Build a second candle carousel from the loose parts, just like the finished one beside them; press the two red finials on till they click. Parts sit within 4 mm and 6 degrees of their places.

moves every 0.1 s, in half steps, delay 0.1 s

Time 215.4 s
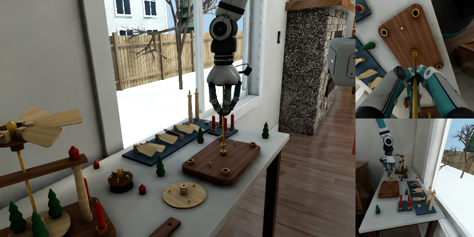C518 R538562445500600500453500412001t500493647i508498647m505508648r495508647l492498647e581409424

R503504505
R505510504
R504516502
R503520500t499514491i489505493m489488490r513483485l514503491
R503518500
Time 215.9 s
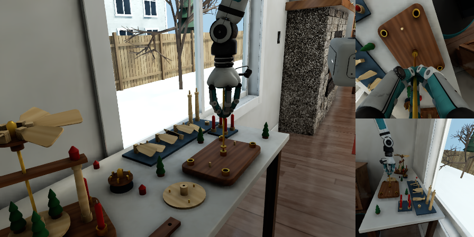C518 R538564446500600500453500412001t500493647i508498647m505508647r495508647l492498647e579410426

R503510500
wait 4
Rt500507496i494503497m494494496r507491494l507502497
Rt500499500i499500500m500499500r500499500l500501500
Ri501500500m500501500r500501500l499500500
Rm500500499r500500499
Rt500500499i501500499m500500499r500500499l499500499
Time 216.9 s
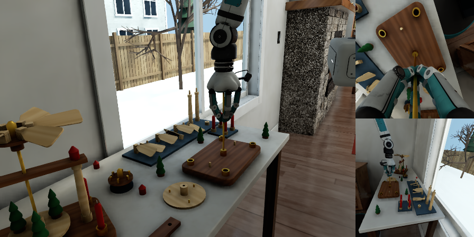C518 R538567446500600500453500412005t500491647i510497648m506510648r494509648l490498648e577412427

Rt500499499m501501499r499500499
Rt500495499i505498499m503504499r497504499l495498499
Rt500491500i507498499m506506499r494507499l493497500
Rt500491500i508497499r494507500l492497500
Rt500495500i505498500m503503500r497503500l495498500
Rt500498500r499500501
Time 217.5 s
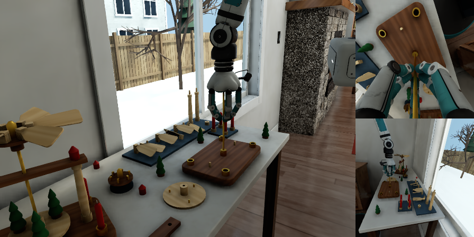C518 R538567446500600500453500412019t500483646i515496646m510514647r490515646l485496647e577412427

hold
R503480500
R503444500
R503418500
R503410500
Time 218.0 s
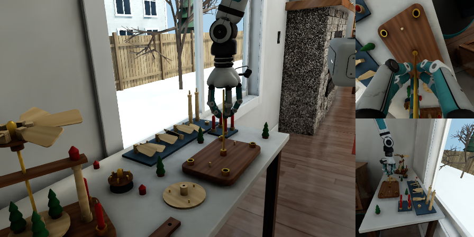C518 R538561446500600500453500412021t500481646i518495647m511515647r489515647l482495647e581409425

R503422500
R503440500
R500462497499502498500
R500480490498506494500
R496506471501516484500
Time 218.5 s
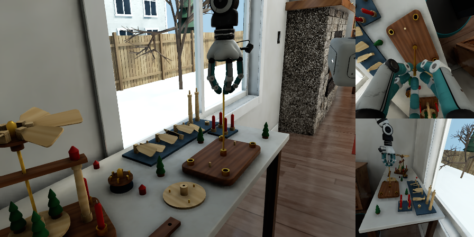C518 R539543446500600500453500412021t500481646i518495647m511515647r489515647l482495647e595401417

R489536444505528472500
R478558425512536465500
R467566418522534465500
R452568419532530470500
R436564423539526479500
